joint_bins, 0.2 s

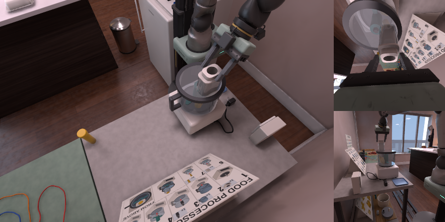R joints 7 10 -16 90 -31 68 75, 477 -286 348, 2 -56 -83, 100 3 0, 60. Torso joints 416. Base. Camera 736 -564 747, -45 19 -87, 48 88 -6

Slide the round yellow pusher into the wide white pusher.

129 128 128 125 129 130 125 138 128 128 128 128
